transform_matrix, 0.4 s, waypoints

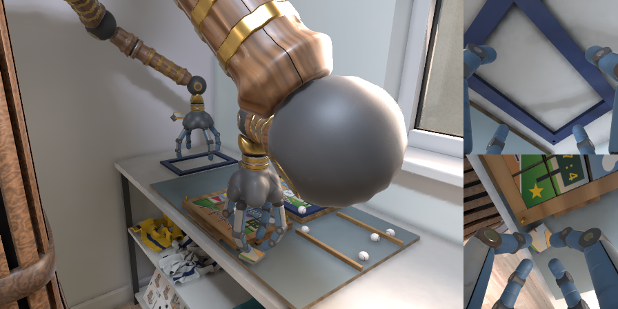R 383 -191 64, 0 0 -100, 38 -93 0, 43, tips 0 -31 179, 31 0 179, 0 31 179, -32 0 179. L 637 506 56, 1 0 -100, 0 100 0, 171, tips 0 96 179, 95 0 179, 0 -95 179, -95 0 179. Base. Camera -50 -713 488, 55 78 -31, 82 -58 0
right matrix: 0.925 0.379 0.001 0.383 0.379 -0.925 0.001 -0.191 0.002 0.000 -1.000 0.064; gripper: 0.043; thumb: 0.000 -0.031 0.179; index: 0.031 0.000 0.179; middle: 0.000 0.031 0.179; ring: -0.032 0.000 0.179
left matrix: -1.000 -0.001 0.007 0.637 -0.001 1.000 -0.004 0.506 -0.007 -0.004 -1.000 0.056; gripper: 0.171; thumb: 0.000 0.096 0.179; index: 0.095 0.000 0.179; middle: 0.000 -0.095 0.179; ring: -0.095 0.000 0.179
base: 0.000 0.000 0.000

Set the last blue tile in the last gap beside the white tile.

right matrix: 0.928 0.372 0.000 0.382 0.372 -0.928 -0.001 -0.191 0.000 0.001 -1.000 0.048; thumb: 0.000 -0.032 0.179; ring: -0.033 0.000 0.179
left matrix: -1.000 -0.001 0.007 0.637 -0.001 1.000 -0.005 0.506 -0.007 -0.005 -1.000 0.056; index: 0.096 0.000 0.179; ring: -0.096 0.000 0.179
